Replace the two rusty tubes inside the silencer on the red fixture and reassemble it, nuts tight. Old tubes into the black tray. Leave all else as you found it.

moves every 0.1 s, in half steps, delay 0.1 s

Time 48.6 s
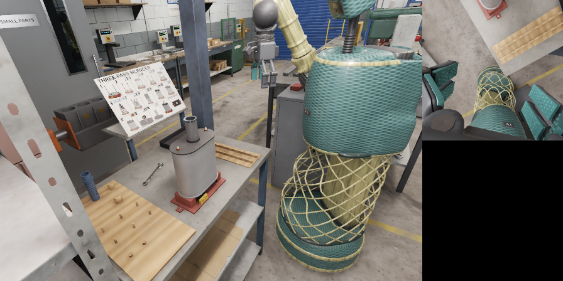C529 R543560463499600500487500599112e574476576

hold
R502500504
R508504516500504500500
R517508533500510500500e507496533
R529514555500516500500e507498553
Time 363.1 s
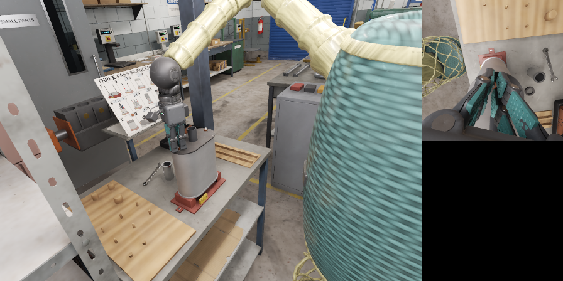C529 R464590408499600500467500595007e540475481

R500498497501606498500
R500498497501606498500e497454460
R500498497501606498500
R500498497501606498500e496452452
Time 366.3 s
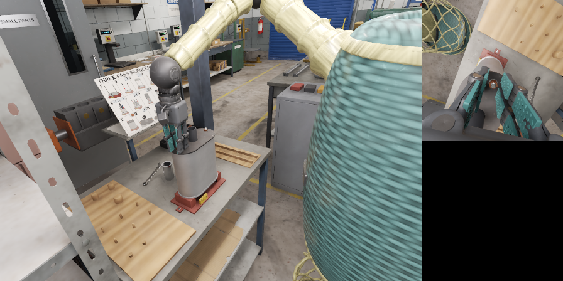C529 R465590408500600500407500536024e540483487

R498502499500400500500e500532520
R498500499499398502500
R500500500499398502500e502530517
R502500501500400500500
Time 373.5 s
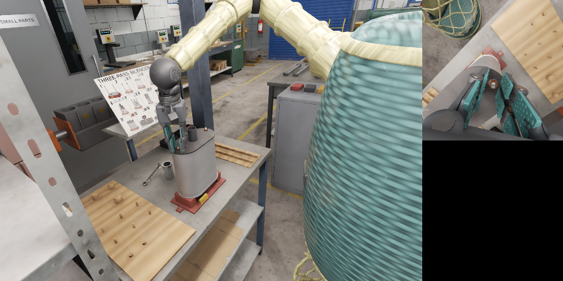C529 R464590408500600500401500487024e540490490

R500500500499398502500e502532517
R501500498500400500500
R501500498500400500500e499526512
R498500499500400500500
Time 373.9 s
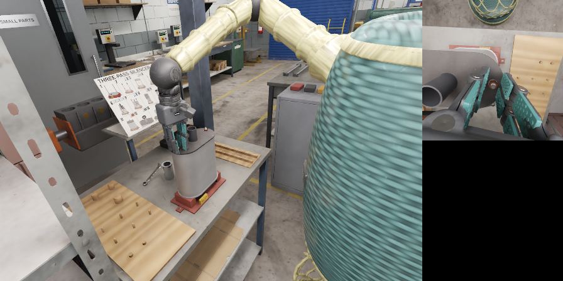C529 R464590408500600500438500421024e540496493

R500502500500400500500e499524512
R500500500499400502500
R500500500499406502500e500522507
R498498499500440500500
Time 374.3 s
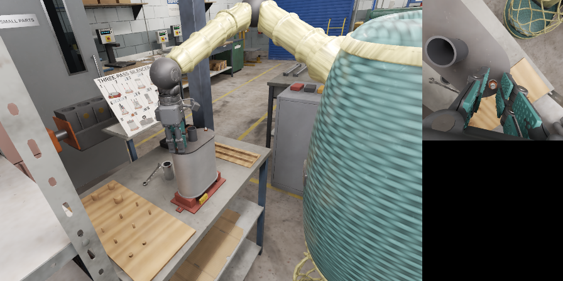C529 R464590408500600500509500400024e540500495

R500500497500478500500
hold
hold
R500500500500506500476
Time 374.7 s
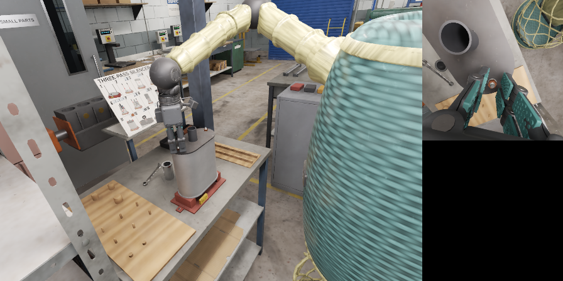C529 R464590408500600500519500402024e540501495

R500500500500518500500
R500500500500550500500e501490496
R501498498501582498500e499486494
R501498498501598498500
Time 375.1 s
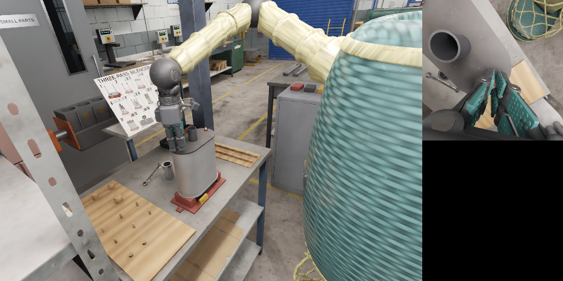C529 R464590408500600500491500400006e540500495

R501498498500602500500e503474490
R501498498500602500500e503480492
R501498498501602498500
R501498498501596498500e500474487
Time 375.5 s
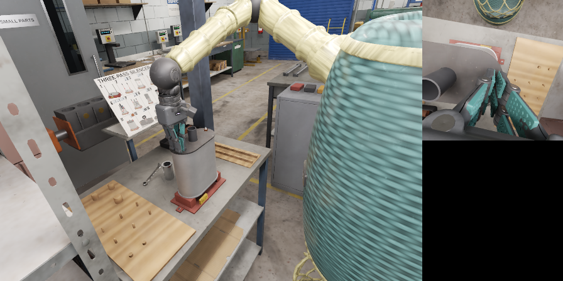C529 R464590408500600500420500440006e540494492

R501498498500574500500
R501498498500552500500
R501498498500544500500
R501500498500498500500
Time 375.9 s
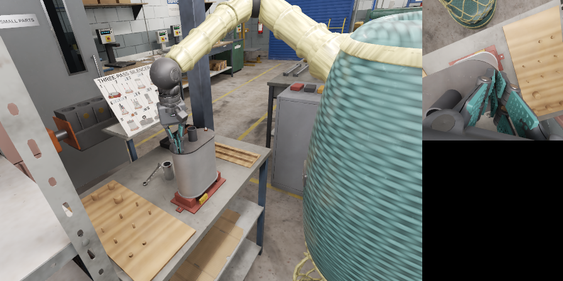C529 R464591408499600500403499477006e540490490

hold
hold
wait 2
R501500498500500500540
R501500498500500500540
